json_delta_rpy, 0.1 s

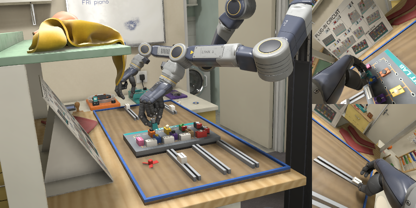R 546 -474 86, -1 0 -100, 100 -1 -1, 26, tips 15 26 124, 24 67 125, 6 68 125, -10 40 66, -21 39 59. L 578 38 100, -2 1 -100, -100 0 2, 13, tips 15 -33 124, 24 -61 125, 6 -61 125, -10 -42 56, -22 -42 51. Base. Camera 881 1039 424, -29 -92 -24, -95 32 -6

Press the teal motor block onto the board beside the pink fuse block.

{"right": {"position": {"x": 0.0, "y": -0.6, "z": 0.2}, "rotation": {"roll": 0.2, "pitch": -0.1, "yaw": 0.1}}, "left": {"position": {"x": 13.6, "y": -15.8, "z": -0.1}, "grip": 0.00}}
